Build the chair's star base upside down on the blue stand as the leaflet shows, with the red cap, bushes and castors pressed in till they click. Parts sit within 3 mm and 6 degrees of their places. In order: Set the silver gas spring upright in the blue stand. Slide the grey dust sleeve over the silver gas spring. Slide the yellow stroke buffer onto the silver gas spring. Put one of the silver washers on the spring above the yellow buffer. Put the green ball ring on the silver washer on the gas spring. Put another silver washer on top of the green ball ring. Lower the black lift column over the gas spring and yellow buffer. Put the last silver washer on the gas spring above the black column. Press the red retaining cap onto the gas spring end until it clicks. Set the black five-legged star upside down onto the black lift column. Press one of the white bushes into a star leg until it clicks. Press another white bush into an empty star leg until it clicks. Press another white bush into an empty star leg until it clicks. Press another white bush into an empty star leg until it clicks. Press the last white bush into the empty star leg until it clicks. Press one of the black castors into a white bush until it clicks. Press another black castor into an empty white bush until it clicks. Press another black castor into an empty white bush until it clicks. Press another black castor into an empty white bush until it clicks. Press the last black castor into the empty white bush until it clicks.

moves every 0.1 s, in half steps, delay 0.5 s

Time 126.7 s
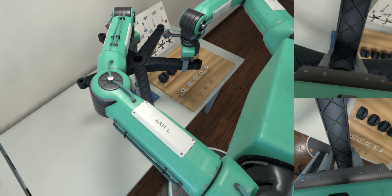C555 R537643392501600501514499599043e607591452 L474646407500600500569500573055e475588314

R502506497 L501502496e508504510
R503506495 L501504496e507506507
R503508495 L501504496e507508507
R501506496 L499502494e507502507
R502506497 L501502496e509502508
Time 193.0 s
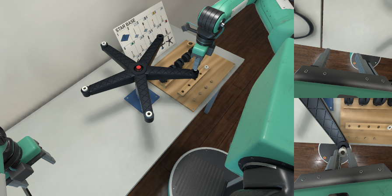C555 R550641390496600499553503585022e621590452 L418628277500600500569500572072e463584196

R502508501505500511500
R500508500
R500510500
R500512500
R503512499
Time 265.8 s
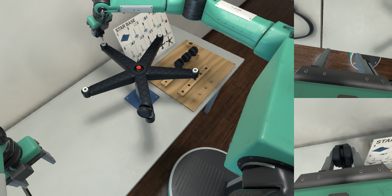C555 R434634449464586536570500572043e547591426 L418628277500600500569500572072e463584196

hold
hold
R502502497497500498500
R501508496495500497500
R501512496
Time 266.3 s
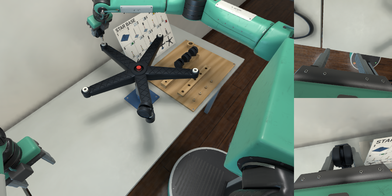C555 R434634449464586536570499572043e547591426 L418628276500600500569500572072e463584196

R503514499
R504518501500500500500
R504522501
R504526501498500499500
R502528501498500496500
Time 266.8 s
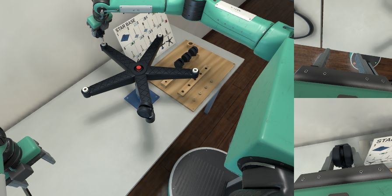C555 R434636449465587534570500572043e546592425 L418628276500600500569500572072e463584196

R502532501496500495500
R501534503494500494500
R501538503493500493500
R503544499492500490500
R503550499494500494500
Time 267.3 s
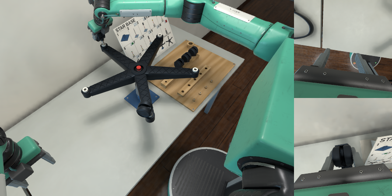C555 R433640449465587534570500572043e546594425 L418628277500600500569500572072e463584196

R504550498495500497500
R507546497
hold
hold
R508536496498500499500
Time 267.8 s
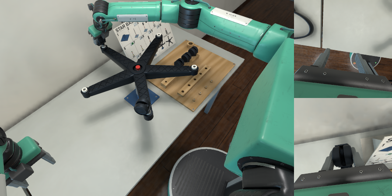C555 R432649450470590531570499571043e541598420 L418628276500600500569500572072e463584196

R509510494499500502500
R509484494502500504500
R512466489507500507500
R516452487509500511500
R520446484510500514500
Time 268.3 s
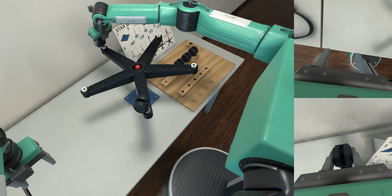C555 R432651450471591530570499572043e540599418 L419628276500600500569500572072e463584196

R521448487509500511500
R514458490504500508500
R509466494502500504500
R509480494500500500500
R508488496495500497500
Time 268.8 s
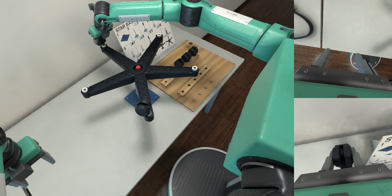C555 R433644448464586536570499571043e548595427 L418628277500600500569500572072e463584196

hold
hold
hold
R501510503492502494500
R496526507488502489500
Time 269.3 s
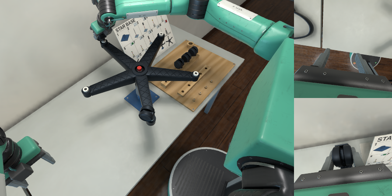C555 R436637447459581541570499572043e552592430 L418628277500600500569500572072e463584196

R494534508484502487500
R496532509489502491513
R501520506
hold
hold
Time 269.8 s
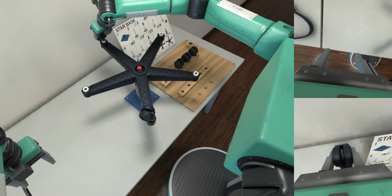C555 R435638447460582540570499572043e551592429 L418628277500600500569500572072e463584196

R504494501
R503472499498500499500
R503446499
R507428500498500499500
R519426501497500498505
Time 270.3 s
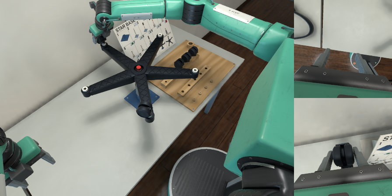C555 R434644448465587535570500571056e547595426 L418628277500600500569500572072e463584196

R551446503494500494500
R583468505491500492500
R605492508489500491500
R614504506489500488500
R613514503489500488500
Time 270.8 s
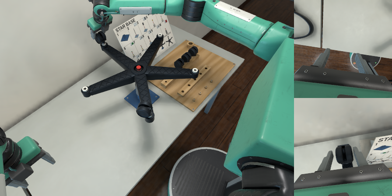C555 R434633448466588534570500571056e547589425 L418628276500600500569500572072e463584196

R611518502489500488500
R611522502489500488500
R613522503487500487500
R615522505487500487500
R611522502489500488500
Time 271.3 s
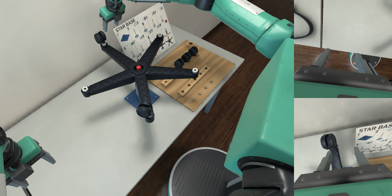C555 R457628449473593527570500571061e567587440 L419628277500600500569500572072e463584196

R614522502489500488500
R614522502489500488500
R611522502488500489500
R611522502487500487500
R609524503487500487500
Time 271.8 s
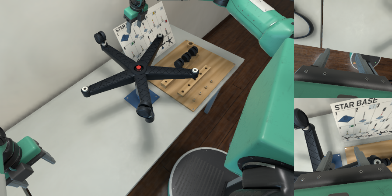C555 R483633450482597518570500572061e585590448 L418628277500600500569500572072e463584196

R609530503489500488500
R604542502489500488500
R597554500489500488500
R585570499489500488500
R569580498489500488500e542512495
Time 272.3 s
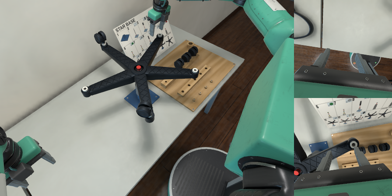C555 R512638451492599509570500572061e609593452 L419628277500600500569500572072e463584196

R552590498489500488500
R536598497488500489500
R522600496489500491500
R513598494491500489500
R505578496494500491500
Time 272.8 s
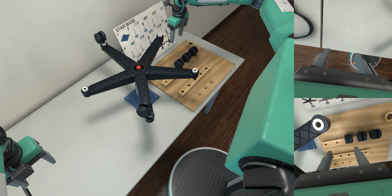C555 R538651451502600499570499572061e629597452 L419628277500600500569500572072e463584196

R502554497496500495500
R502526497
R503506499
hold
hold
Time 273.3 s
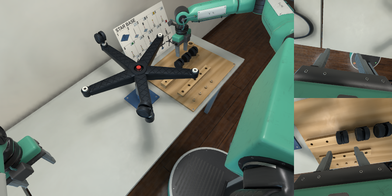C555 R547679450514598488569499572061e629605451 L419628277500600500569500572072e463584196

hold
hold
R499498497
R498496496
hold
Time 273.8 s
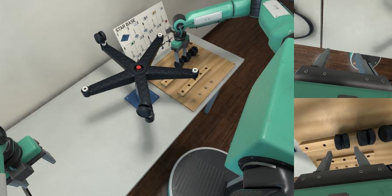C555 R547684450515598487569499572061e628606451 L419628277500600500569500572072e463584196

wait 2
R502524504
R501550506502500501500
R502562504
R501558503e481516499
R502546501e483510501
R503528499
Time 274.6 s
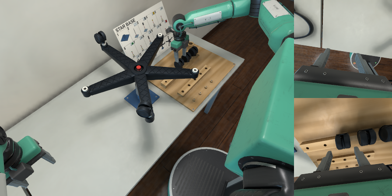C555 R546684450515598487569499572061e627606451 L419628277500600500569500572072e463584196

R501512498
hold
hold
R501498498502500501460
R501498498502500501460
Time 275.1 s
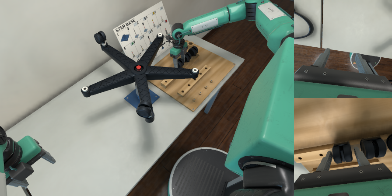C555 R546699451515598487569499572061e624610451 L419628277500600500569500572072e463584196

R501498498500500500460
R503498499500500500490
R503498499500500500490
R501498498500500500490
R501498498
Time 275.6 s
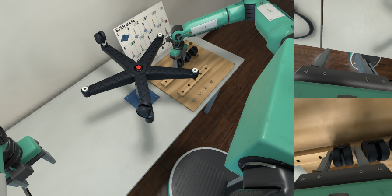C555 R546700451514598488569499572051e624610451 L419628277500600500569500572072e463584196

hold
hold
hold
hold
R501486498
R501472498
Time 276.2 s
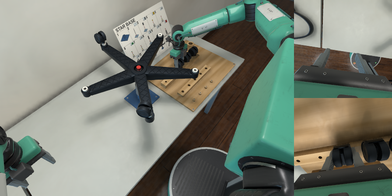C555 R546700451514598488569499572043e624610451 L419628277500600500569500572072e463584196

R501460498
R503452499
R503440499500498500500
R502430494499496502500
R499412483499492502500
R501400469502492501500
R502398453502492501500
R504402440502490501500
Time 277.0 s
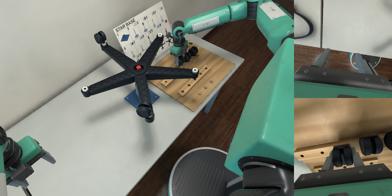C555 R546693451514598488569499572043e626608451 L419628277500600500569500572072e463584196

R505410428501490503500e502472501
R505420421499492502500
R505426414500492500500
R503430408500492500500
R502432407501490503500
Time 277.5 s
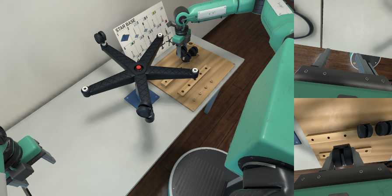C555 R546667444513599490564499577043e631601451 L419628277500600500569500572072e463584196

R503434406501490503500
R505436407499492502500
R503440406499492502500
R503450408500492500500e445472504
R502464417502492501500
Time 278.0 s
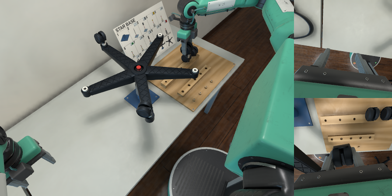C555 R547647422512599492558499582043e629595452 L419628277500600500569500572072e463585196

R502492443
R502514472499498502500
R504516491
hold
hold
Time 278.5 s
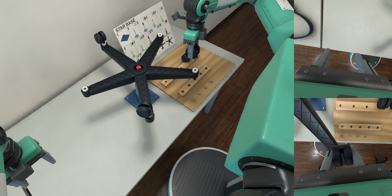C555 R547632398511599495551499586043e616589452 L419628277500600500569500572072e463585196

hold
R498502499
R497508498
R499516497
R501522498
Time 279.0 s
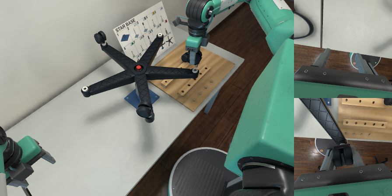C555 R547634393510599495550500587043e614590452 L419628277500600500569500572072e463585196

R503524499
R503524499
R503524499
R503528499501500503500
R506528499500500507500
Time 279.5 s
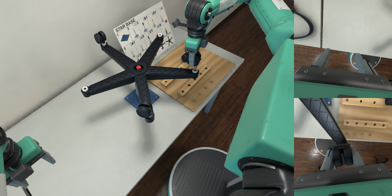C555 R547637392510599495549500587043e613591452 L418628277500600500569500572072e463585196

R506528499502500511500
R502530501503500514500
R502534501501500513500
R507536500501500506500
R507542497501500503500
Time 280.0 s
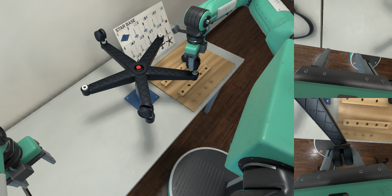C555 R548643392511599494549500587043e615594453 L419628277500600500569500572072e463585196

R498536499
R494532501
hold
R495530504
R495526504
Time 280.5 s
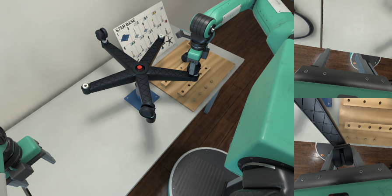C555 R550650392501600497549503587043e620598452 L419627277500600500569500572072e463585196

R493504503498500492500e480494501
R492482504497500486500
R488470504497500483500
R486464500497500479500
R486458500499500480500
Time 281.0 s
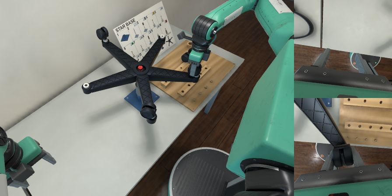C555 R550651391501600496549503587043e620598452 L419628276500600500569500572072e462585197

R483458501498500482500
R487466501497500486500
R494474498498500489500
R496482499
hold
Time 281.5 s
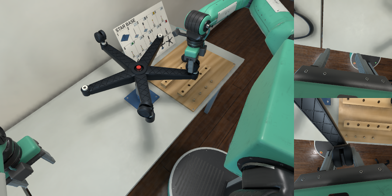C555 R546644392512599495549499587043e611594452 L418628277500600500569500572072e463585196

hold
R500496500
R500498500500500500500
R506510499501500506500
R511524498502500511500
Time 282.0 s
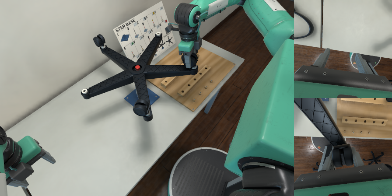C555 R544638392521597493549496587043e606592452 L419628277500600500569500572072e463585196

R514532500503500514500
R512528501501500513513
R510516499502500508500
hold
hold
R501494498
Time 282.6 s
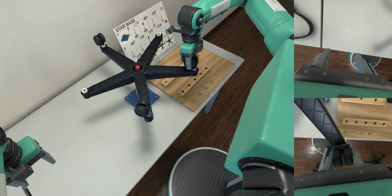C555 R546642392515599494549498587043e610594452 L419628277500600500569500572072e463585196

R500470500e497480501
R502442501
R503418507501502503500
R505414518502504504505
R509442547506506506500
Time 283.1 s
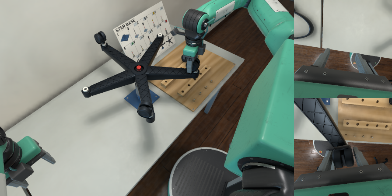C555 R546644392511599495549499587056e613595453 L418628277500600500569500572072e463585196

R514480577506506506500
R518518596506508509500e583516495
R519540602508508510500e589520492
R518554599508508510500e578520487
R517558598508508510500
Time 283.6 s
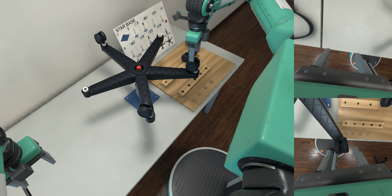C555 R547627397508600497551499586061e617588452 L418628276500600500569500572072e463585196

R515558597508508510500
R516560595508508510500
R514560594509508508500
R514562594511506509500
R514566591509506511500
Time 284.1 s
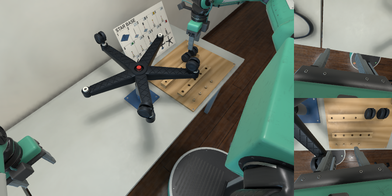C555 R551635420501600501557498582061e635592451 L419628277500600500569500572072e463584196

R513570588508508510500
R513578581508508510500
R511586570509508511500
R508596556509508511500
R505596539508508510500
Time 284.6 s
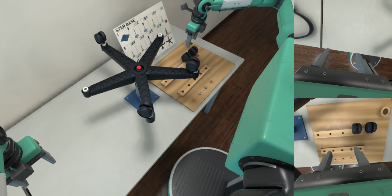C555 R555653448492599509563498578061e652596446 L419628277500600500569500572072e463584196

R503584521504506508500
R500562507503504507500
R498532499502502504500
hold
hold
